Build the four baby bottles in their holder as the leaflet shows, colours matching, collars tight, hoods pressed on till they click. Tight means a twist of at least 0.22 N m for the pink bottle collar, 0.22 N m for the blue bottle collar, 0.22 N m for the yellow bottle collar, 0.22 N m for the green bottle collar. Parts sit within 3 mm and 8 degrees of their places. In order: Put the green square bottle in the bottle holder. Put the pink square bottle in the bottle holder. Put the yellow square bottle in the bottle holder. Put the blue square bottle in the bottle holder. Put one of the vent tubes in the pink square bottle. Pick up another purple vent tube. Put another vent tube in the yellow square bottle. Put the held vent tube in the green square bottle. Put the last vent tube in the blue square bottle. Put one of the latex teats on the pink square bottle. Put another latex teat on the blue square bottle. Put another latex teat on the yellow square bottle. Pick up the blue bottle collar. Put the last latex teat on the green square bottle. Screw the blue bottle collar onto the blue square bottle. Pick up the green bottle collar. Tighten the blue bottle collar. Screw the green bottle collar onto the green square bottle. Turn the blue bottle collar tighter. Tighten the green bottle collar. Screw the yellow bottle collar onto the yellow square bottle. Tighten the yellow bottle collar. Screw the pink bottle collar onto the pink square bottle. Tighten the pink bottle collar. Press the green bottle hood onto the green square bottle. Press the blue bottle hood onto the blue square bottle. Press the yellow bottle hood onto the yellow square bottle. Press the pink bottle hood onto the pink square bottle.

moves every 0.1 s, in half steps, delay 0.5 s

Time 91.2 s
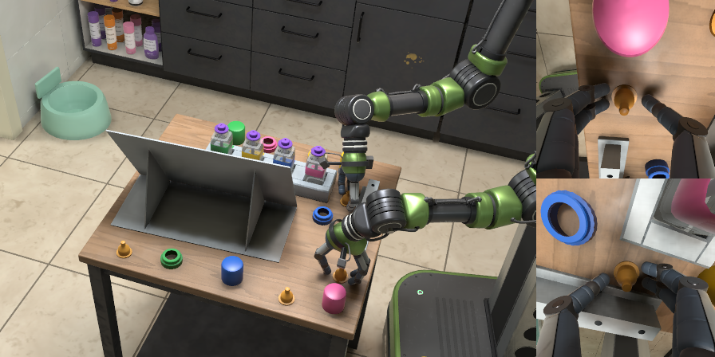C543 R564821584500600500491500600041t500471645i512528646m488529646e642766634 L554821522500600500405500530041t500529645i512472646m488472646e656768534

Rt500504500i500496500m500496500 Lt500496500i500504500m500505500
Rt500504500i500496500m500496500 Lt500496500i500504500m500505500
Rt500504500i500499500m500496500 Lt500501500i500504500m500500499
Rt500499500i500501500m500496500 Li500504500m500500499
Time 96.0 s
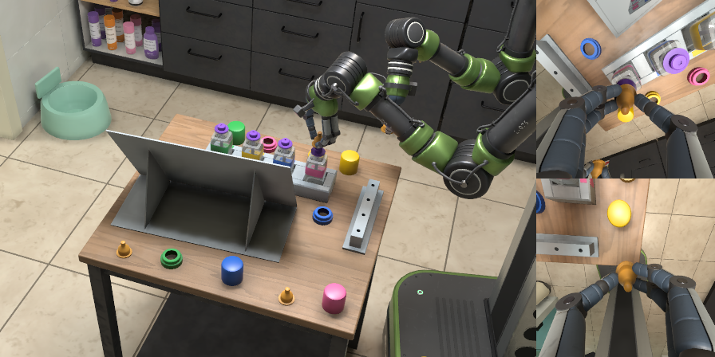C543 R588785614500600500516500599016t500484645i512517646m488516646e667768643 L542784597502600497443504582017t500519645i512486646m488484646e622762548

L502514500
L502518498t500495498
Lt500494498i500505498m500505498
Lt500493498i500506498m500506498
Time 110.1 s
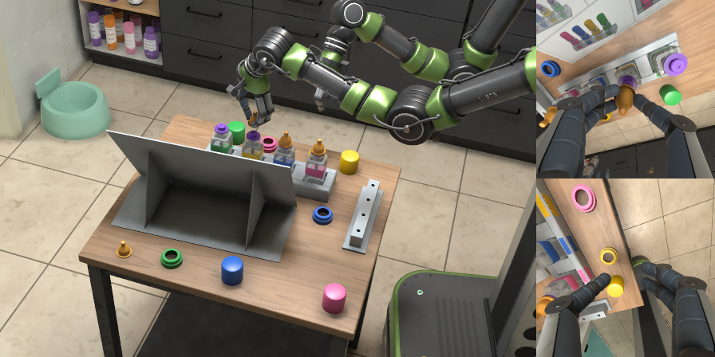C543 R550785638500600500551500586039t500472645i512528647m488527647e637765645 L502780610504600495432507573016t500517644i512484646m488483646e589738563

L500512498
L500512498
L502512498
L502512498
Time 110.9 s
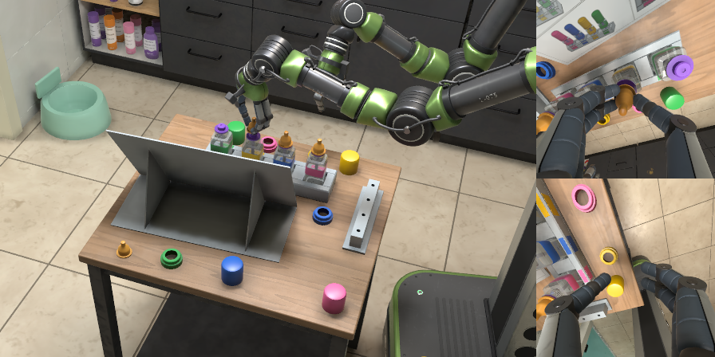C543 R550785638500600500551500586039t500472645i512528647m488527647e637765645 L502785610505600496432506573016t500517644i512484646m488483646e589738562

L504514500
L504514498t500495499m500507498
hold
L502512498
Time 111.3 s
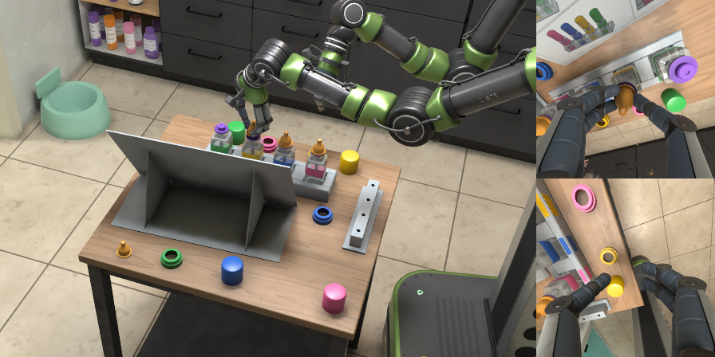C543 R550785638500600500551500586039t500472645i512528647m488527647e637765645 L501788610505600496432506573016t500517644i512484646m488483646e589738562

Lt500493497i500506498m500505498
hold
hold
hold
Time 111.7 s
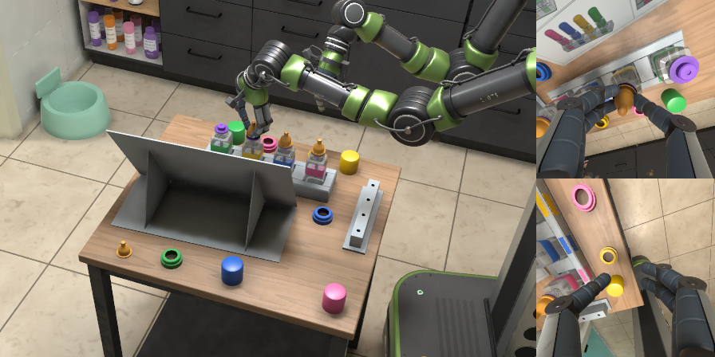C543 R550785638500600500551500586039t500472645i512528647m488527647e637765645 L502788610504600496432506573016t500517644i512484646m488483646e589738562

hold
Lt500495499i500505499m500505499
L502498500502502500500t500498500i500502500m500502500
Lt500501500i500499500m500499500
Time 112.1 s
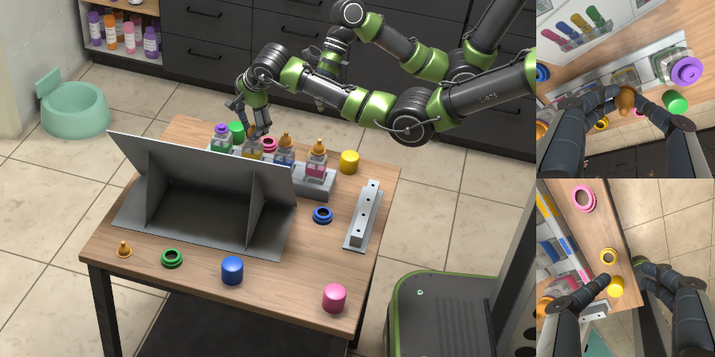C543 R549785638500600500551500586039t500472645i512528647m488527647e637765645 L501790610505600496432506573016t500516644i512485646m488483646e589738562

L502498498500500500500t500502500i500498500m500499500
Lt500503499i500497499m500497499
L502492498t500504499i500496499m500496499
L504470498502502500500t500514500i500485499m500488499
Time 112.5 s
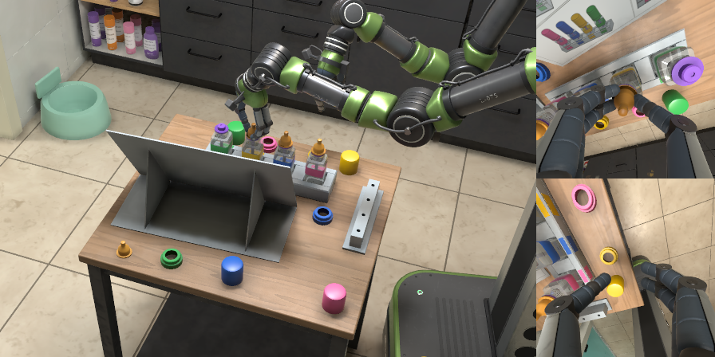C543 R550785638500600500551500586039t500472645i512528647m488527647e637765645 L501790610505600496432506573017t500517644i512484647m488482647e589739562

L504444498504506502500t500521501i500478500m500481500
L504416498504510506500
R502498498 L504406498506512508500i500489500
L502442498504512506500i500496500
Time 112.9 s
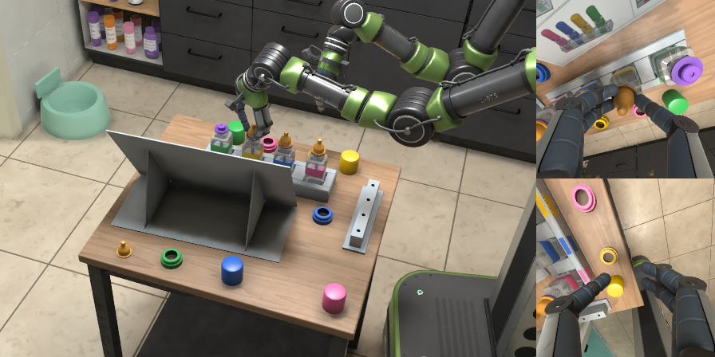C543 R550785638500600500551500586039t500472645i512528647m488527647e637765645 L501790610505600496433506574023t500520644i512482646m488479647e589738562

L502490498504510504500
L502516500
L502514500
hold
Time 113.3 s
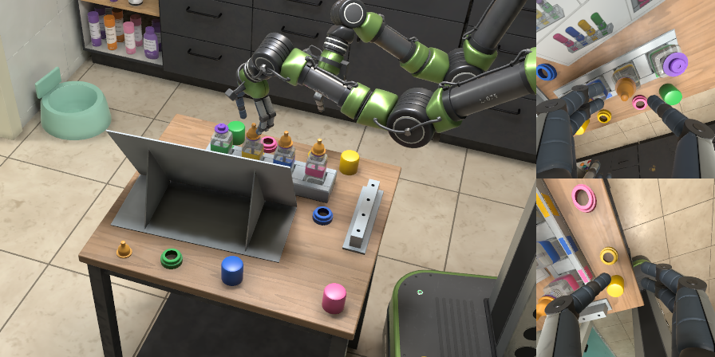C543 R550785638500600500551500586039t500472645i512528647m488527647e637765645 L502780610503600498435503576061t500539645i512462646m488462646e589739562

hold
hold
hold
hold
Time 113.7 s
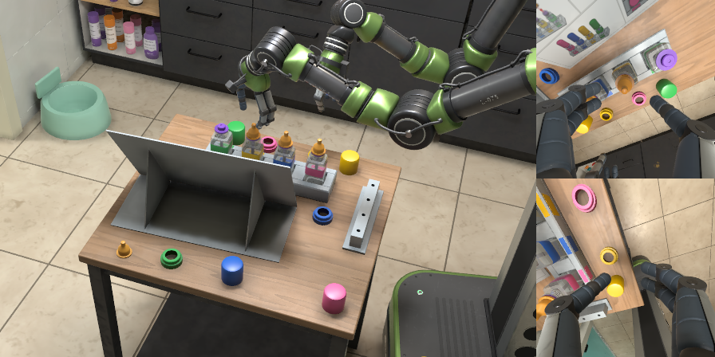C543 R550785638500600500551500586039t500472645i512528647m488527647e637765645 L502777610500600500439500580065t500541645i512460646m488460646e589739561

R502496498 L502496498
R502488498e498488500 L502488498e498486500
R502474500e498476500 L502474498e498474500
R502460500e498460500 L502460498e498458500
R502448500e496452500 L504448498e498450500
R502436498e494446500 L504436498e496444502
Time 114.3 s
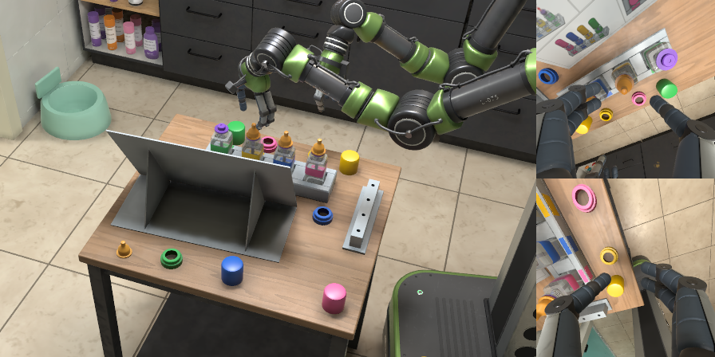C543 R550785638500600500551500586039t500472645i512528647m488527647e637765645 L502777610500600500439500580065t500541645i512460646m488460646e589739561

R502436498e494446500 L502436500e496442502
R502440498e496446500 L502440500e496442502
R502446498e498446500 L502446500e496444500
R502446500e498446500 L502446498e498444500
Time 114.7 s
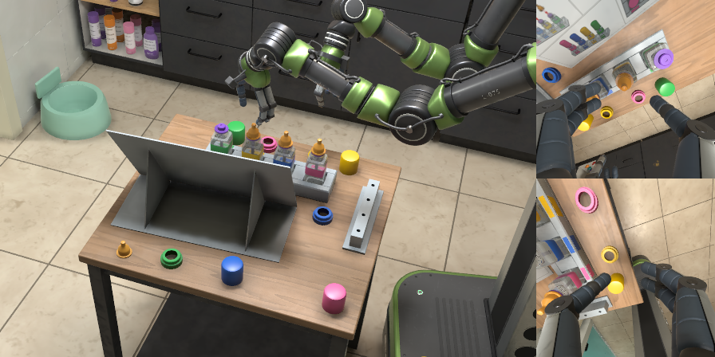C543 R550781638500600500551500586039t500472645i512528647m488527647e637761645 L502773610500600500439500580065t500541645i512460646m488460646e589736561

R502446500e498446500 L502446498e498444500
R502446500e498446500 L502444498e498444500
R502446498e498446500 L502444498e498444500
R502446498e498446500 L502446498e498444500
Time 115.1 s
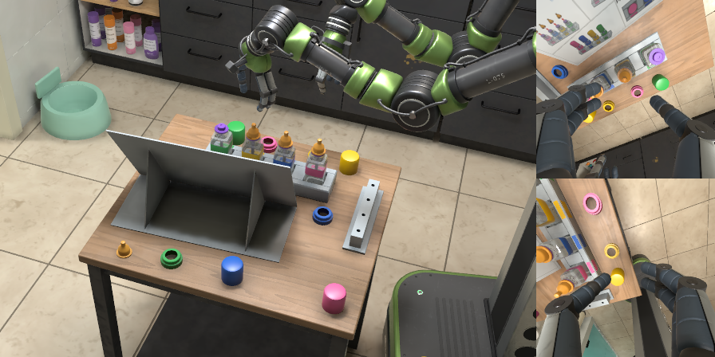C543 R550770638500600500551500586039t500472645i512528647m488527647e637752645 L502762610500600500439500580065t500541645i512460646m488460646e589727561

R502444498e498446500 L502444498e498444500
R502446498e498446500 L502446500e498444500
R502448498e498448500 L504448500e498444500
R502448498e498448500 L504448500e498446500
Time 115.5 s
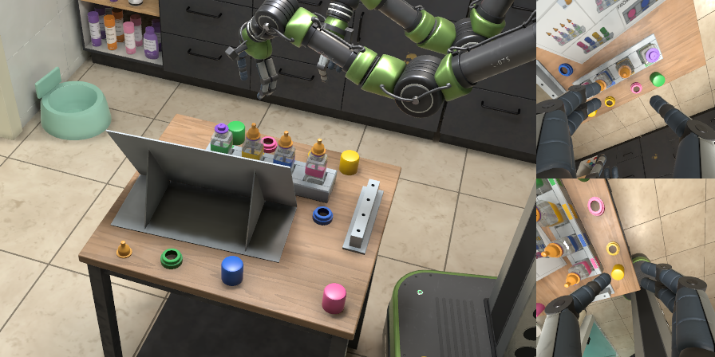C543 R549761638500600500551500586039t500472645i512528647m488527647e637743645 L502753610500600500439500580065t500541645i512460646m488460646e589718561

R502446500e498448500 L504446498e498446500
R502450500e500448500 L502448498e498446500
R502458500e504448500 L502458498e498446500
R504474498e504462500 L502474498e498460500
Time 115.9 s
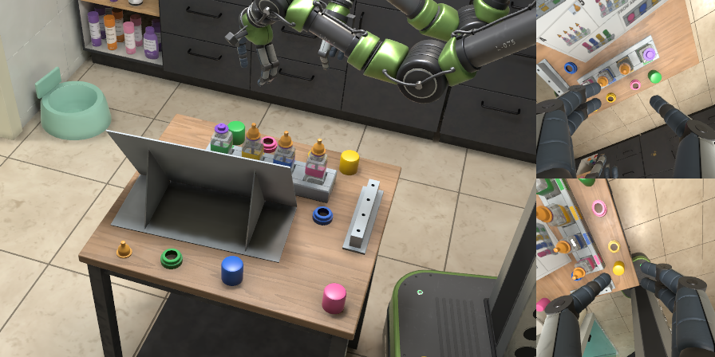C543 R549752638500600500551500586039t500472645i512528647m488527647e636734645 L501744610500600500439500580065t500541645i512460646m488460646e589708561

hold
hold
hold
L523498481500498500500
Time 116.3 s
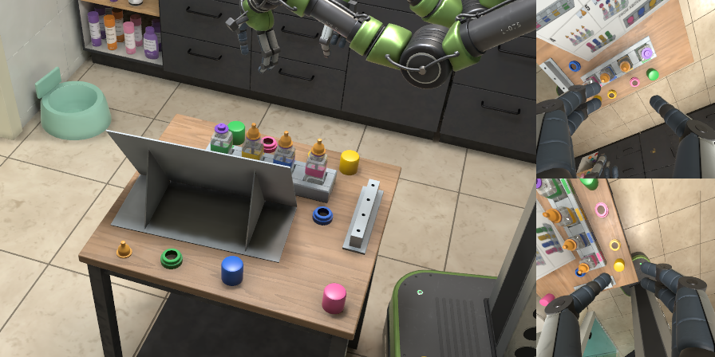C543 R549743638500600500551500586039t500472645i512528647m488527647e636725645 L502735610500600500439500580065t500541645i512460646m488460646e589699561

L545500459500496500500
R502496498 L576508433500494500500
L593514416500492500500
L604528407500490500500
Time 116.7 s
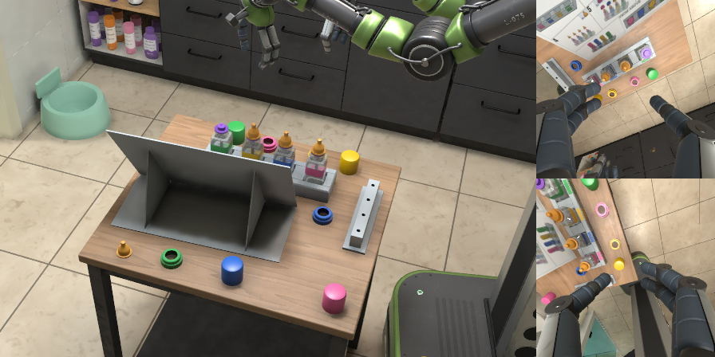C543 R550741638500600500551500586039t500472645i512528647m488527647e637720645 L502733610500600500439500580065t500541645i512460646m488460646e590695561

L604542407500490500500
L599562412500488500500
L593578416498488498500
L583594427498488498500
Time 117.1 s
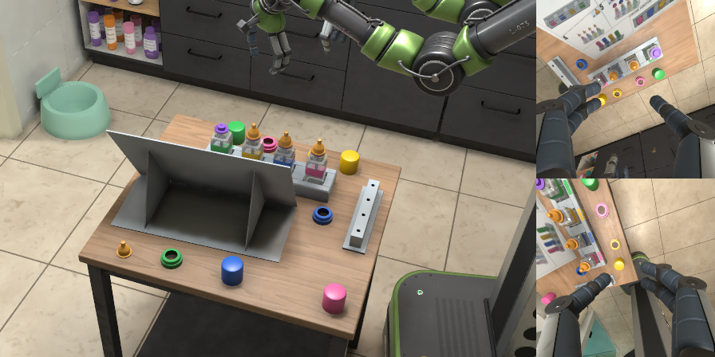C543 R549741638500600500551500586039t500472645i512528647m488527647e637720645 L510734603500600500438500578065t500541645i512460646m488460646e595701557

L574606433498490498500
L563618444500490500500
L555626452500490500500
L546634461500492500500
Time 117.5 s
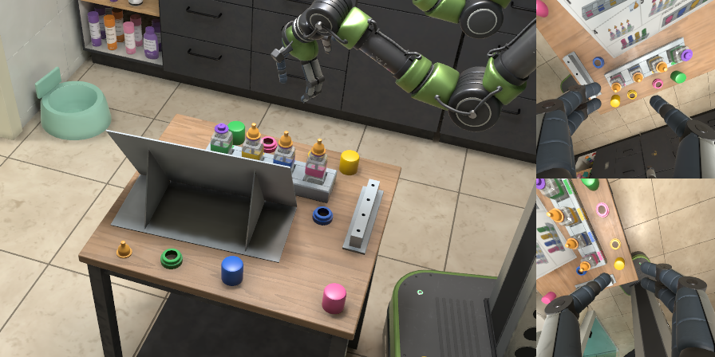C543 R550741638500600500551500586039t500472645i512528647m488527647e637720645 L527742587499600501433499574065t500541645i512460646m488460646e613714547

L536638470500492500500
L527642476
L521642483498494502500
L515636487498496502500
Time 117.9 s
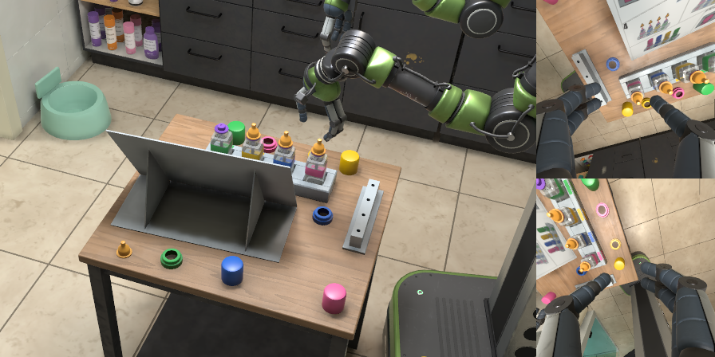C543 R549741638500600500551500586039t500472645i512528647m488527647e637720645 L539761576500600500428500569065t500541645i512460646m488460646e631721539

L511628491500496502500
L508606495
L506580496500498502500
L504546498
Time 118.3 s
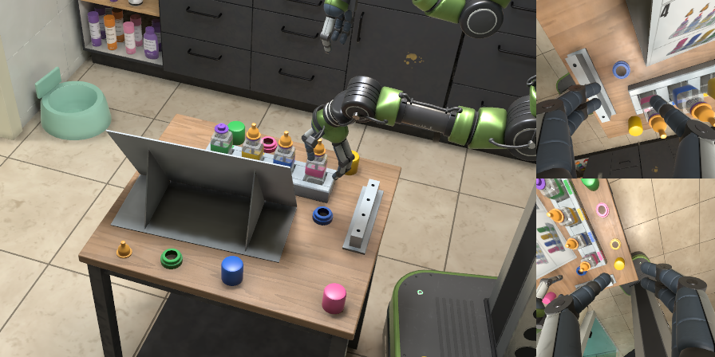C543 R549741638500600500551500586039t500472645i512528647m488527647e637720645 L545785571501600500425500566065t500541645i512460646m488460646e640723536

hold
hold
hold
L502516500
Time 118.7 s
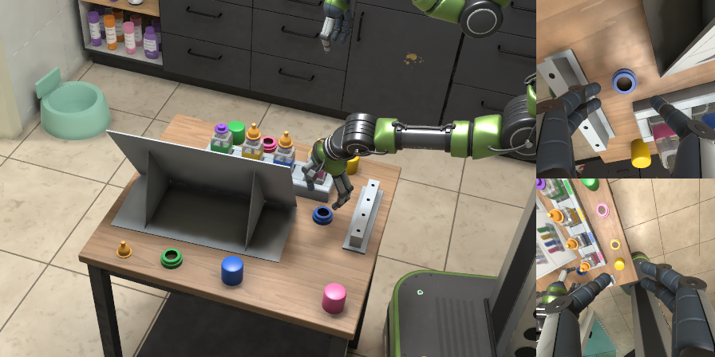C543 R549741638500600500551500586039t500472645i512528647m488527647e637720645 L546807570500600500424500565065t500541645i512460646m488460646e639722536

L500534498
L500546498
L500544498
L502536500
L502526500
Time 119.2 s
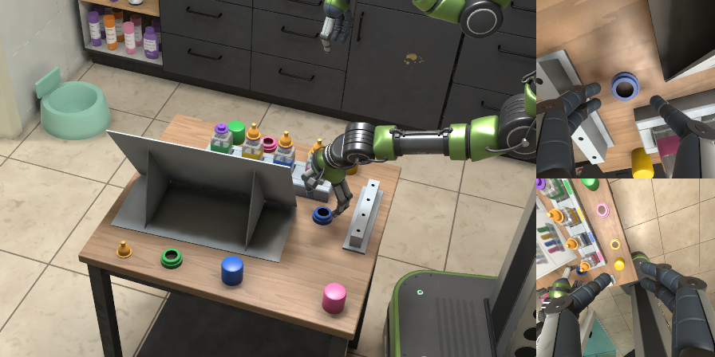C543 R549741638500600500551500586039t500472645i512528647m488527647e637720645 L546811569500600500423500564065t500541645i512460646m488460646e637722536

hold
hold
hold
hold
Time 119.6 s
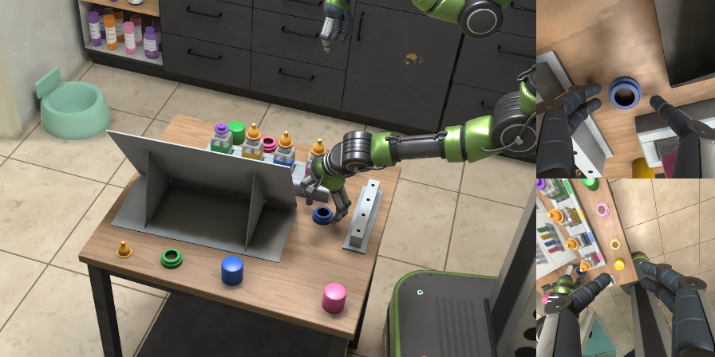C543 R549741638500600500551500586039t500472645i512528647m488527647e637720645 L546818569500600500423500564065t500541645i512460646m488460646e634721537

Lt500495500i500505500m500505500
hold
Lt500495500i500505500m500505500
Lt500495500i500505500m500505500
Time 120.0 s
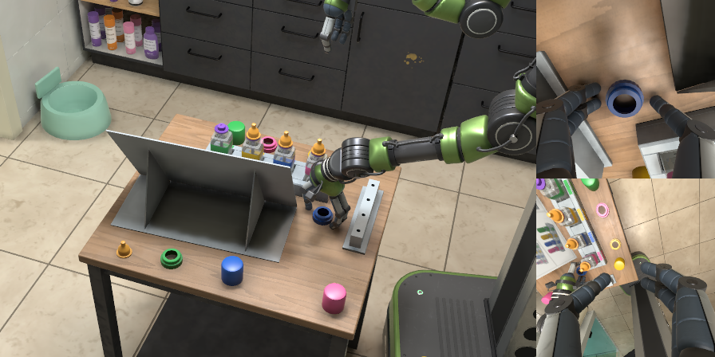C543 R549741638500600500551500586039t500472645i512528647m488527647e637720645 L546821569500600500423500564065t500541645i512460646m488460646e632721538

Lt500495500i500505500m500505500
Lt500495500i500505500m500505500
Lt500496500i500505500m500505500
Lt500495500i500505500m500505500
Lt500501500i500505500m500499500
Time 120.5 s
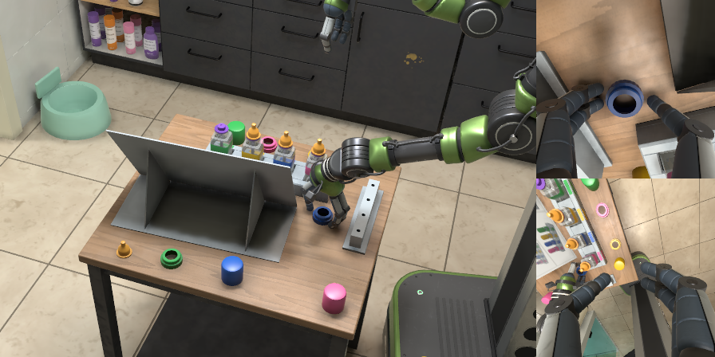C543 R549741638500600500551500586039t500472645i512528647m488527647e637720645 L546821569500600500423500564056t500537645i512464646m488464646e632721538

Lt500496499i500503499m500503499
Lt500486497i500510498m500511498
Lt500476493i500516496m500518496
L500486500t500475492i500518495m500519495
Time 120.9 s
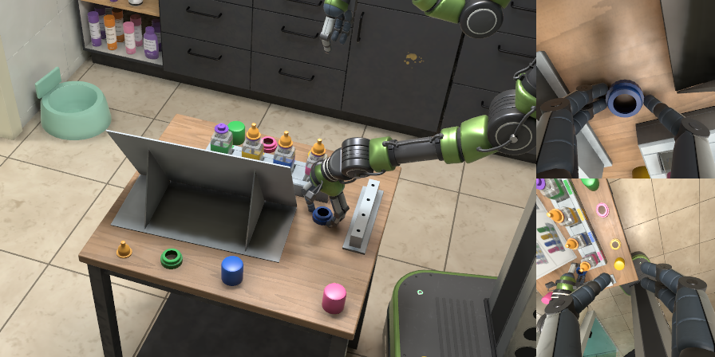C543 R549741638500600500551500586039t500472645i512528647m488527647e637720645 L546821569500600500423500564046t500532645i512470647m488469647e632721538

L500460500t500475491i500520494m500521494
L502424500t500476492
L504392498500502500500
R504498500 L504370496500506500500
L503360492500508498500
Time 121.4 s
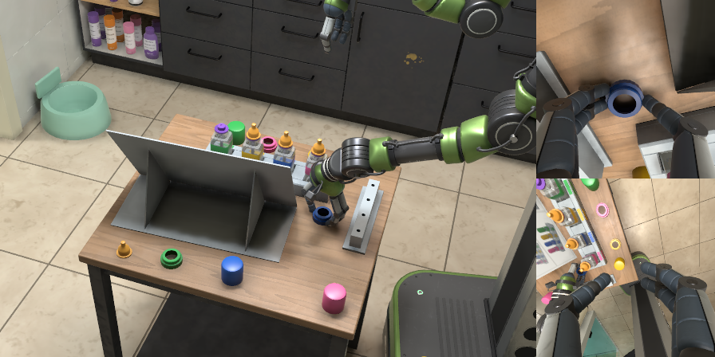C543 R549741638500600500551500586039t500472645i512528647m488527647e637720645 L546821569500600500423500564042t500529645i512471646m488470646e632721538

L503360488
L503364484500504498500
L504386476
L506414470500498500500
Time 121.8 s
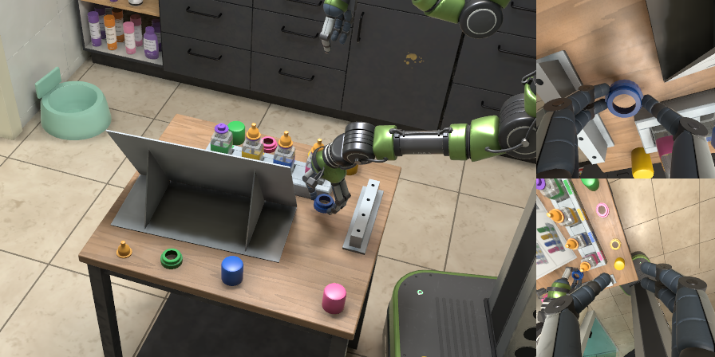C543 R549741638500600500551500586039t500472645i512528647m488527647e637720645 L546808569499600500424500565042t500529645i512471646m488470646e637722536

L508448471
L505474482
L503490492
hold
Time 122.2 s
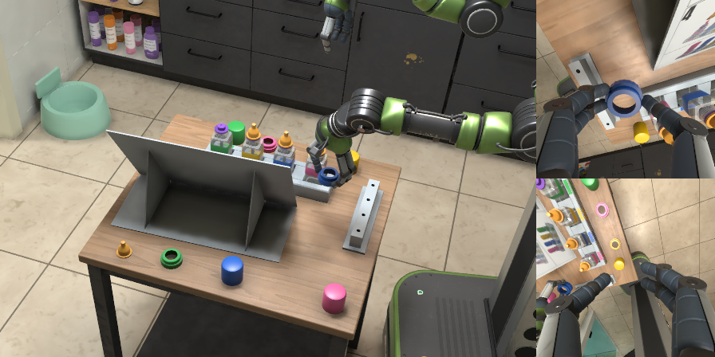C543 R550741638500600500551500586039t500472645i512528647m488527647e637720645 L547784567499600500426500568042t500529645i512471646m488470646e643723534

hold
hold
B499498503
B497493511
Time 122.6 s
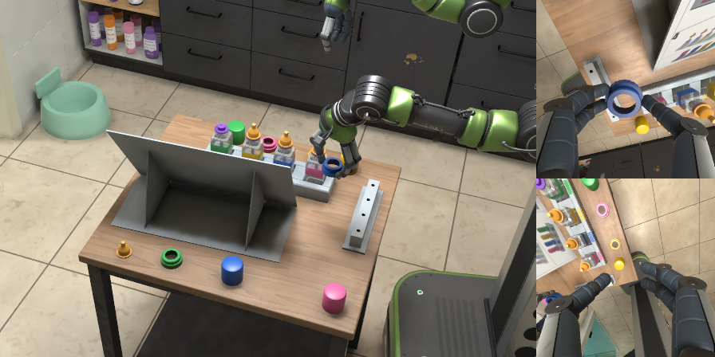C543 R550741638500600500551500586039t500472645i512528647m488527647e637720645 L547775563499600500426499567042t500529645i512471646m488470646e646723534

B495486522
B492478534
B489471545
B487464554
B486459562
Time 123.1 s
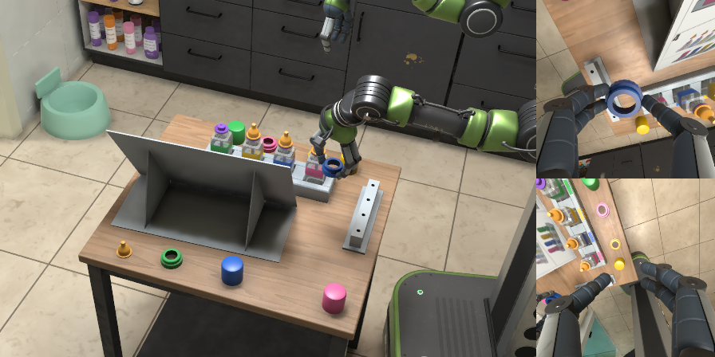C543 R549741637500600500551500586039t500472645i512528647m488527647e637720645 L548775562500600500425500566042t500529645i512471646m488470646e646723534

B485455569
B484452574
B484450577
B484449579
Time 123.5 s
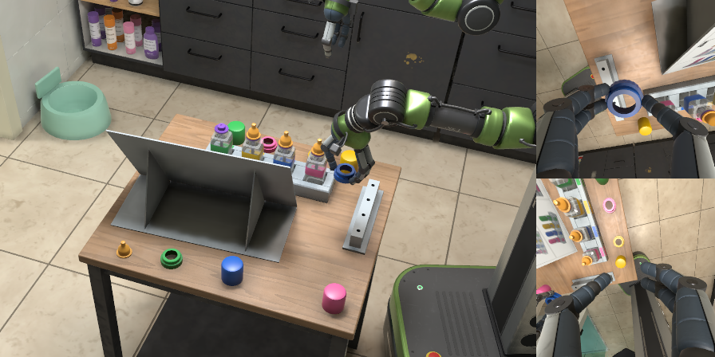C543 R549741632500600500541500591039t500472645i512528647m488527647e636720649 L556775558500600500418500557042t500529645i512471646m488470646e655723539

B484449578
B484451575
B484454571
B486458565
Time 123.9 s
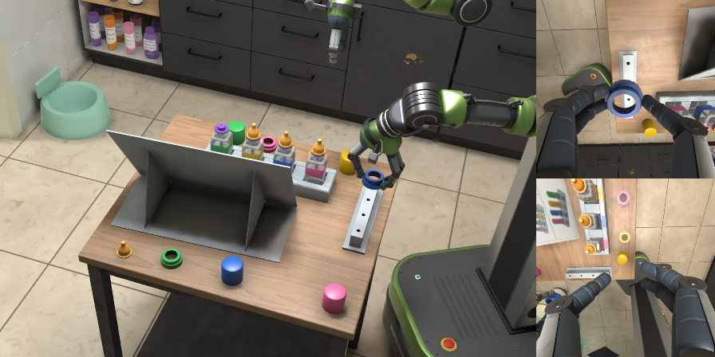C543 R550740624500600500521500598039t500472645i512528647m488527647e631720659 L572775553500600500408500539042t500529645i512471646m488470646e672723555

B487464557
B489470547
B491476537
B494483526
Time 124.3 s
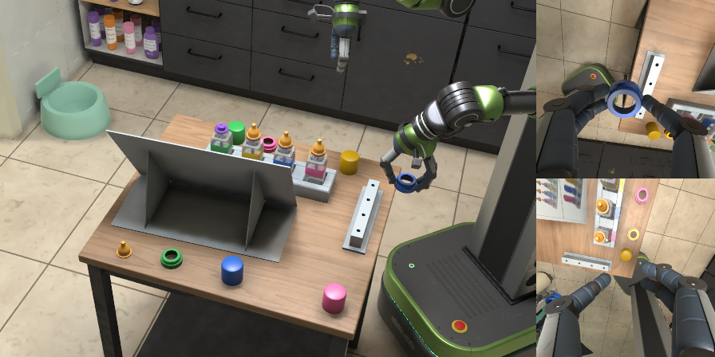C543 R552741616500600500498500600039t500472645i512528647m488527647e623720667 L590775551500600500401500517042t500529645i512471646m488470646e687723576

B497492514
B499497504
B500497501
B501493503
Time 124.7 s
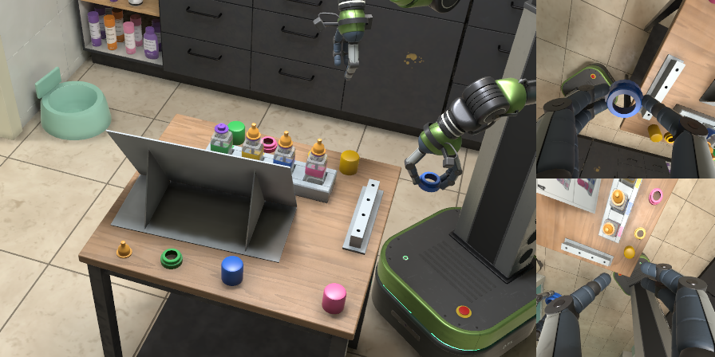C543 R555741611500600500482500598039t500472645i512528647m488527647e616720673 L603775553500600500400500501042t500529645i512471646m488470646e695723594

B501489505
B501485507
B501481509
B502478510
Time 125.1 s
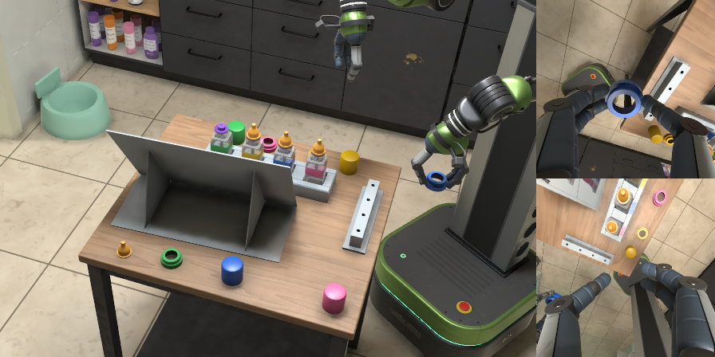C543 R556741609500600500478500598039t500472645i512528647m488527647e614720674 L605775553500600500400500497042t500529645i512471646m488470646e697723599

B502474512
B502471514
B502468516
B503465518
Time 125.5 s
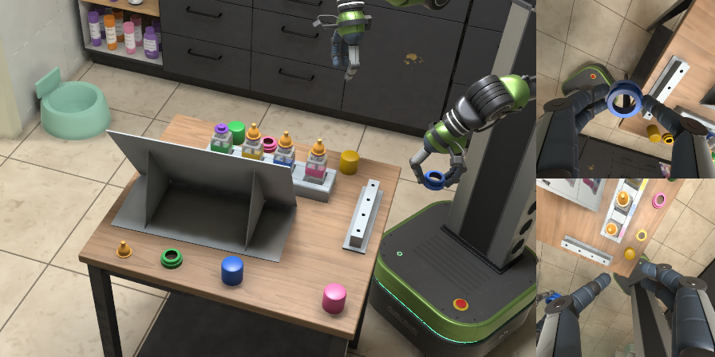C543 R553741610500600500476500597039t500472645i512528647m488527647e611720676 L604775555500600500400500495042t500529645i512471646m488470646e695723603

L500498503 B503461519
B503457520
B504454522
B505452524
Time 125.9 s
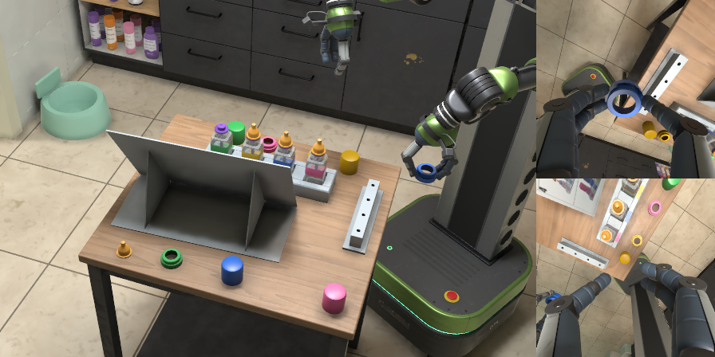C543 R547741614500600500473500596039t500472645i512528647m488527647e603720682 L600775561500600500400500492042t500529645i512471646m488470646e690723611

B505449525
B504446526
B504444527
B505442528
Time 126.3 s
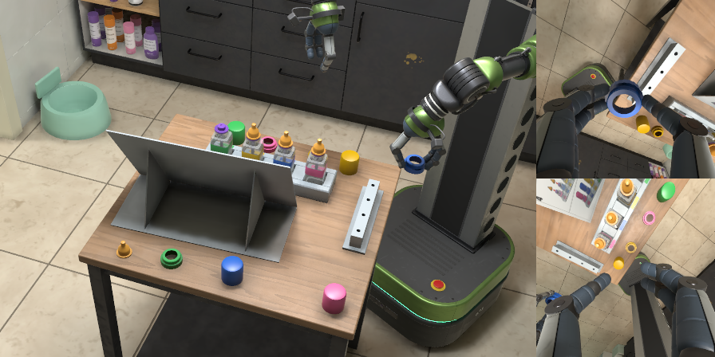C543 R539740619500600500467500594039t500472645i512528647m488527647e591720689 L594775569500600500401500486042t500529645i512471646m488470646e681723624

B506440530
B506437531
B506436531
B506434532
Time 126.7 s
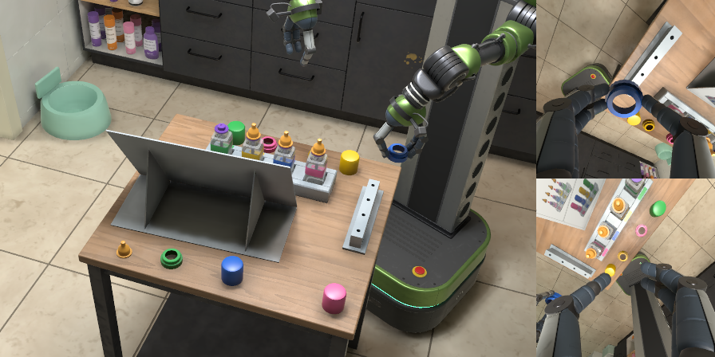C543 R526741624500600500460500592039t500472645i512528647m488527647e573720698 L586775579500600500402500478042t500529645i512471646m488470646e668723639

B506433533
B506431534
B507430534
B507429534
